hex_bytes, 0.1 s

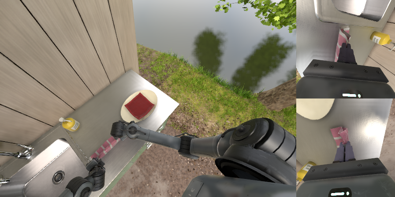R -179 814 188, -12 99 11, 72 16 -67, 7. L -321 816 28, -43 82 38, -60 -57 56, 2. Base. Camera 916, 0 87 50, 100 0 0

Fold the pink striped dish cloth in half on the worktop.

8068B286A8377F0803F0E7F97368137A280A801F4C800800800
